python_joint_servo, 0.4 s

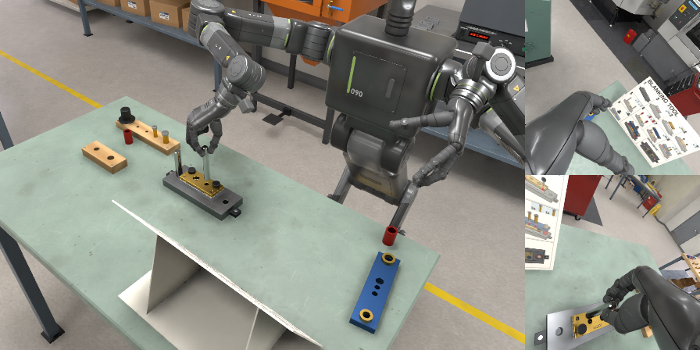R joints 107 49 -104 116 63 -94 105, 472 -250 187, 1 -1 -100, 77 -64 1, 7, tips 16 33 124, 24 55 126, 6 55 126, -10 43 56, -22 42 51. L joints 69 59 -25 138 68 -103 144, 405 215 369, 57 -68 -47, -55 -73 40, 96, tips 15 12 123, 21 -106 124, 4 -106 125, -13 -107 122, -28 -104 102. Torso joints 345. Base. Camera 1087 369 816, -63 -45 -63, -61 79 5
right.servo_j([1.872, 0.856, -1.810, 2.019, 1.102, -1.649, 1.831])
right.gripper.move(0.007)
right.move_thumb(0.016, 0.033, 0.124)
right.move_index(0.024, 0.055, 0.126)
right.move_middle(0.006, 0.055, 0.126)
right.move_ring(-0.010, 0.043, 0.056)
right.move_little(-0.022, 0.042, 0.051)
left.servo_j([1.197, 1.029, -0.433, 2.414, 1.194, -1.799, 2.520])
left.gripper.move(0.096)
left.move_thumb(0.015, 0.012, 0.123)
left.move_index(0.021, -0.106, 0.124)
left.move_middle(0.004, -0.106, 0.125)
left.move_ring(-0.013, -0.107, 0.122)
left.move_little(-0.028, -0.104, 0.102)
torso.move(0.345)
base.move(0.000, 0.000, 0.000)

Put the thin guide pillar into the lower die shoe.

right.servo_j([1.759, 0.722, -1.821, 2.060, 1.044, -1.682, 2.027])
right.gripper.move(0.000)
right.move_thumb(0.016, 0.049, 0.119)
right.move_index(0.022, 0.046, 0.122)
right.move_middle(0.005, 0.047, 0.121)
right.move_ring(-0.011, 0.042, 0.056)
right.move_little(-0.021, 0.042, 0.051)
left.servo_j([1.199, 1.028, -0.433, 2.414, 1.195, -1.801, 2.520])
